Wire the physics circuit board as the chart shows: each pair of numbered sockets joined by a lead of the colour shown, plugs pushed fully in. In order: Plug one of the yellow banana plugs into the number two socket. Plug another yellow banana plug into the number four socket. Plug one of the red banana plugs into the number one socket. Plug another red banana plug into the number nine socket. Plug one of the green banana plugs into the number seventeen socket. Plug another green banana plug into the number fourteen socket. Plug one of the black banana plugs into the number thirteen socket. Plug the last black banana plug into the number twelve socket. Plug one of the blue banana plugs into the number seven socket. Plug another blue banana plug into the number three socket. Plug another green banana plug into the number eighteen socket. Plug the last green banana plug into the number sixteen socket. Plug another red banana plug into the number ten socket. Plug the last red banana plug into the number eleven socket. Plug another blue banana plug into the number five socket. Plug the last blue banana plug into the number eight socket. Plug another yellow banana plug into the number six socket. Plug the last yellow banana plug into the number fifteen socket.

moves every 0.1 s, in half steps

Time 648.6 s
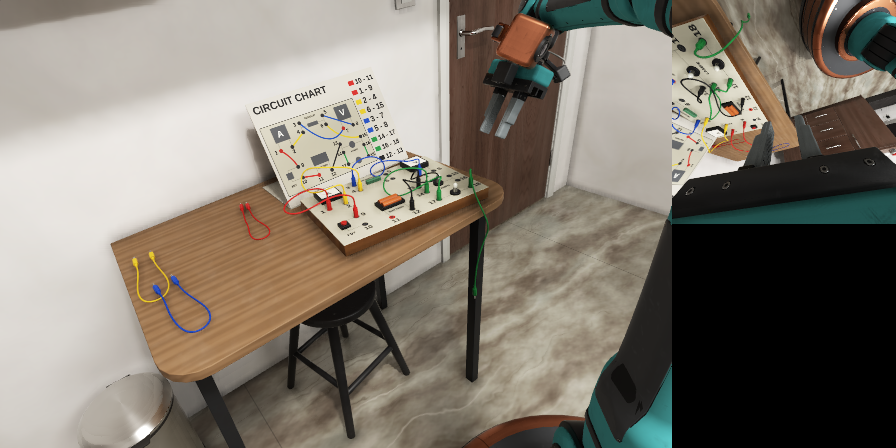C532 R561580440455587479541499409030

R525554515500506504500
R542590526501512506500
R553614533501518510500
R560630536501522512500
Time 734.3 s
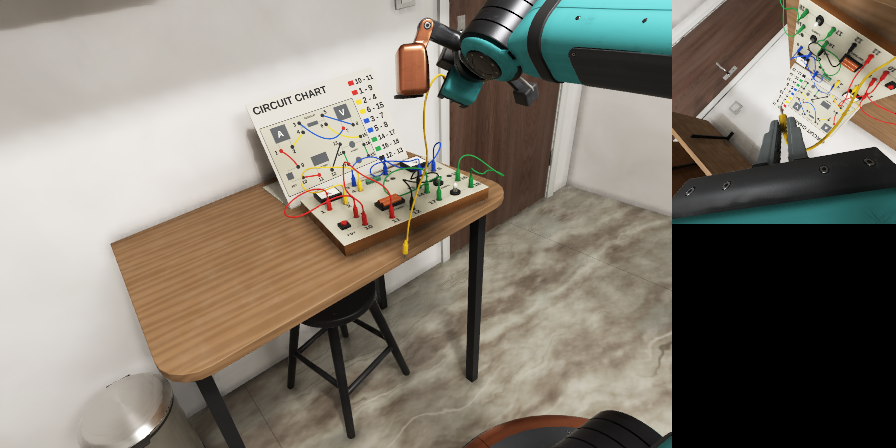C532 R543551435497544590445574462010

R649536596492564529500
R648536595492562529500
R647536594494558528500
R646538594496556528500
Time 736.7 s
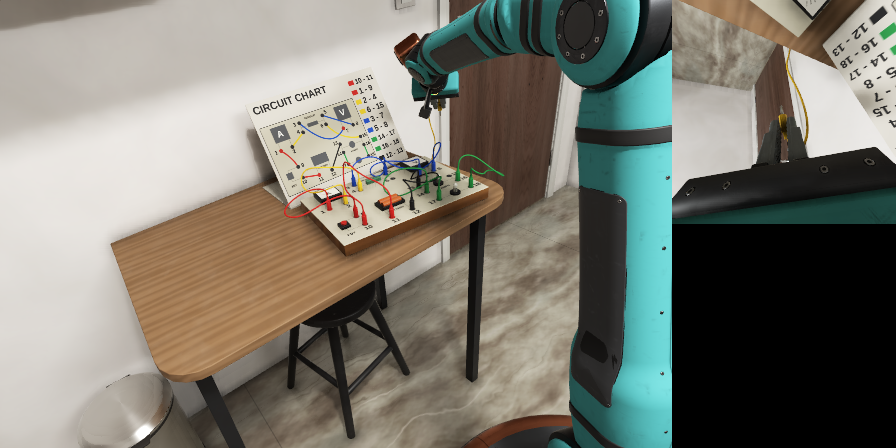C532 R554591528524568570404503529010

R365540400
R368542399
R373550402498498504500
R385558409
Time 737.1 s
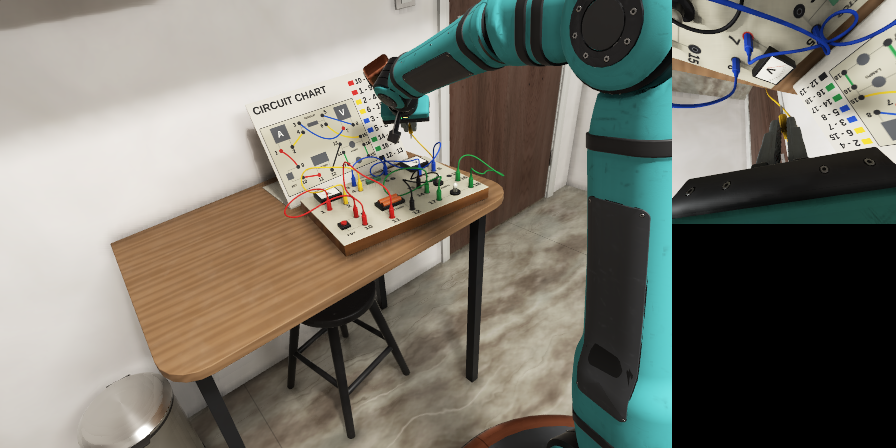C532 R531599512519569570403500526010

R412570428
R441572450
R469554473
hold
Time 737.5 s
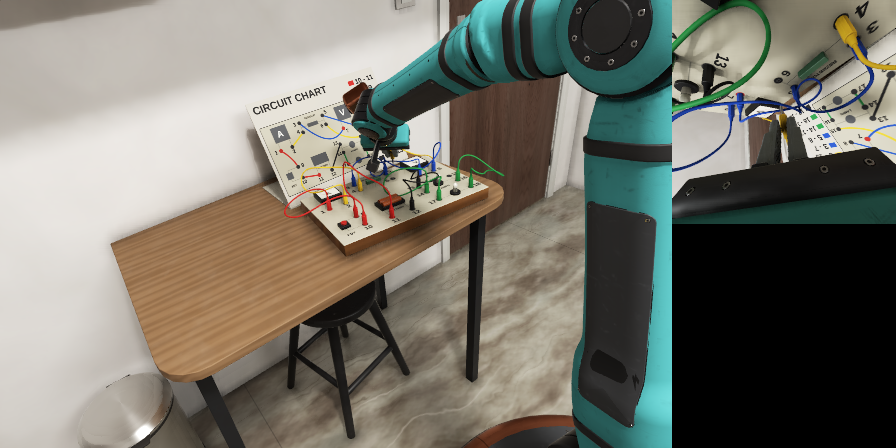C532 R519610503519570569403500526010

hold
R501500497
hold
hold
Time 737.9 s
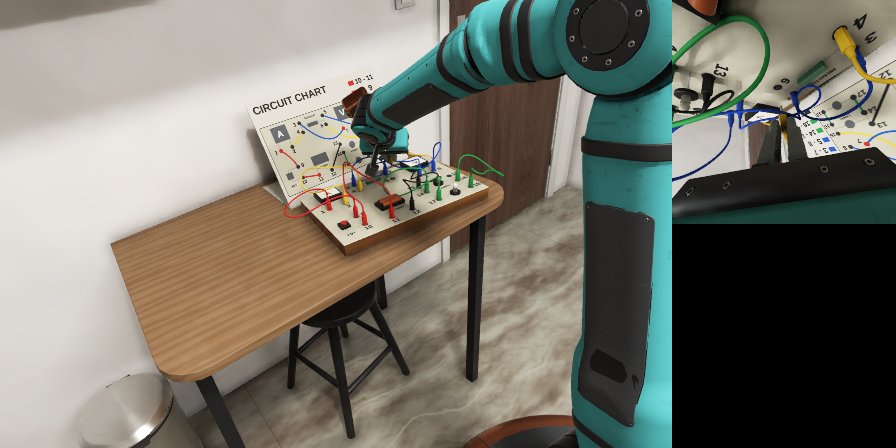C532 R519612502518570569403500526010

hold
R502500499
R502518499
R501534497
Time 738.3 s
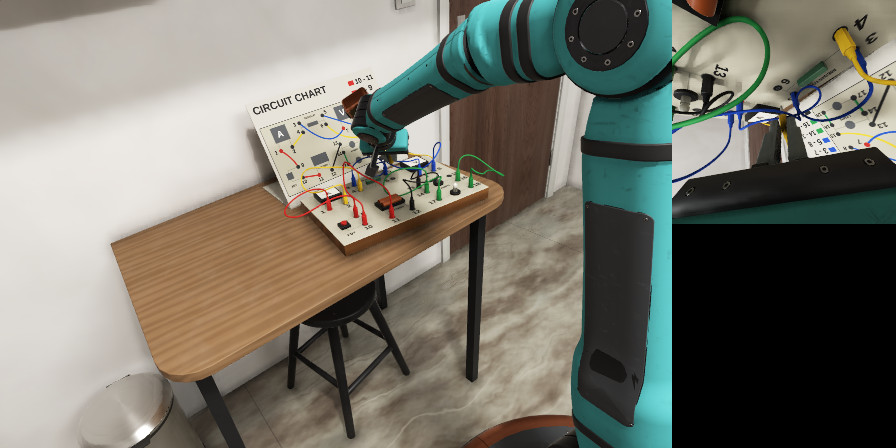C532 R519612502518570569403500526010

R501532497
R501518497
hold
hold
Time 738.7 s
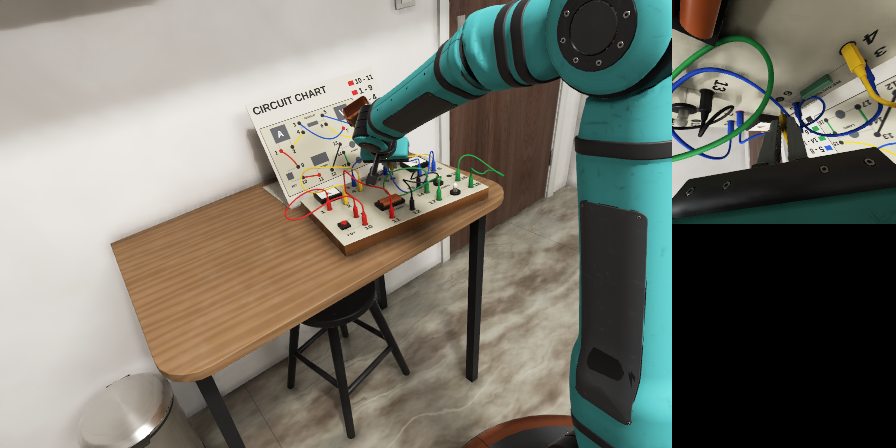C532 R519617502518570569403500526010

hold
hold
hold
R502502499
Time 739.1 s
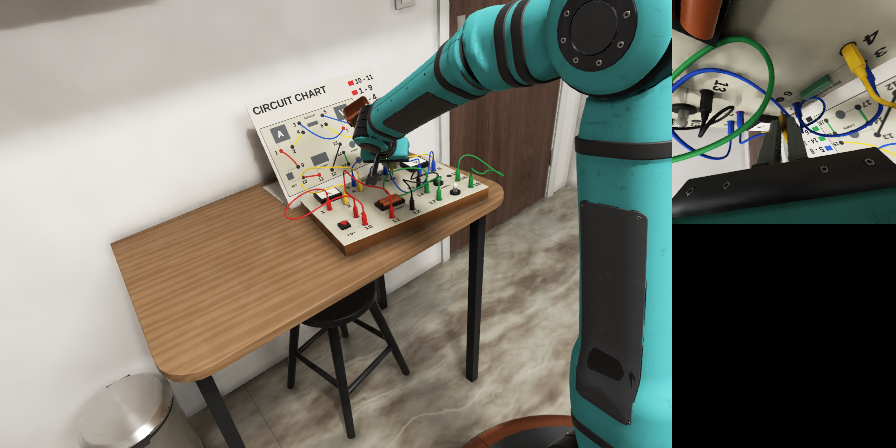C532 R519617502518570569403500526010

R502506499
R502510499
R502510499
R502510499
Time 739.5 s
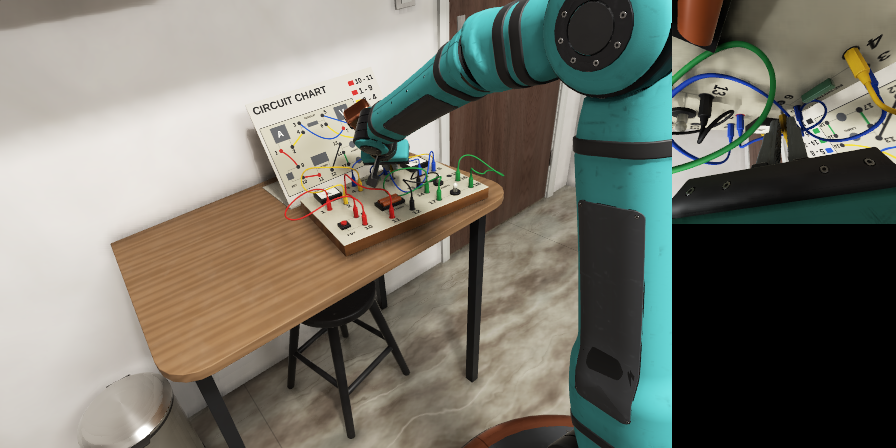C532 R519619502518570569403500526010

R502510499
R502508499
hold
hold
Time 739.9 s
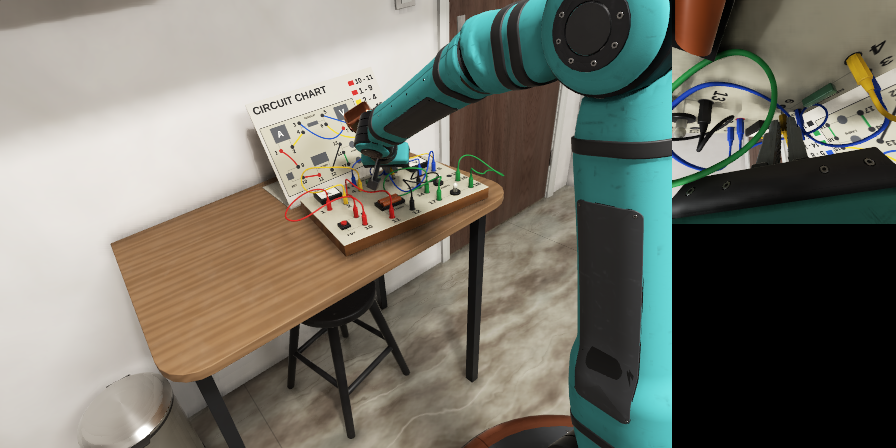C532 R519620502518570569403500526010

hold
R503508501497500499500
R503516501496500500500
R503522501494500501500
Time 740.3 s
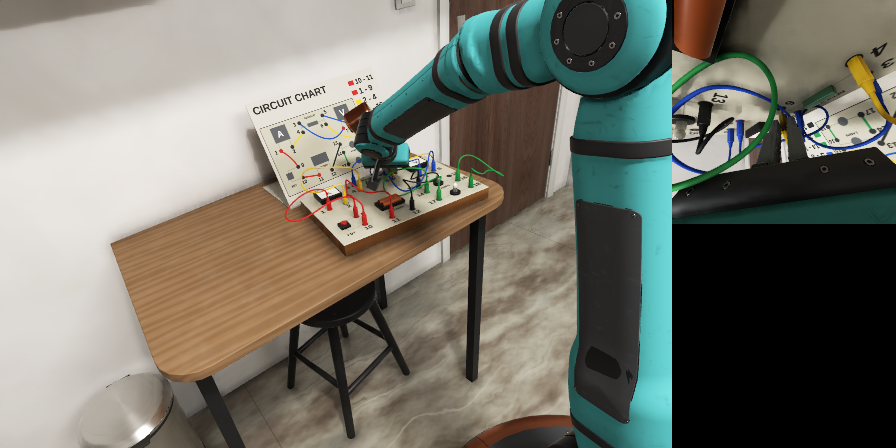C532 R518621502518571569403500526010

R503524501
R503518501500500500500
R502516499504500498500
R502508499
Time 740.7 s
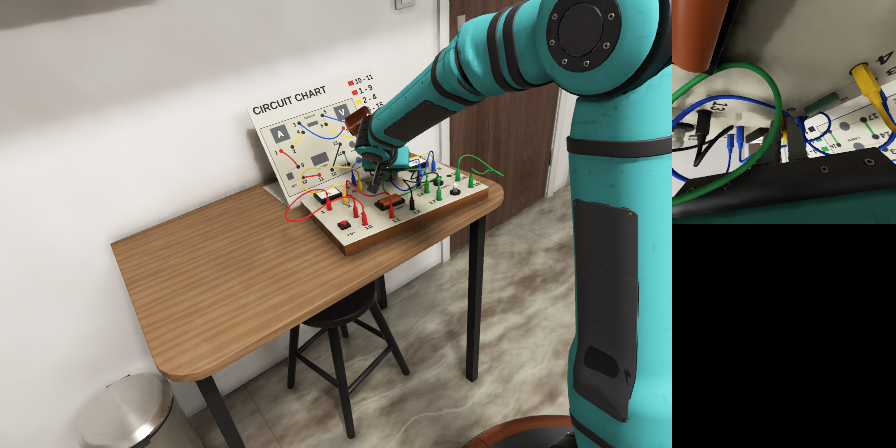C532 R519623502518571568403500526010

R502496499
hold
R503494501
hold
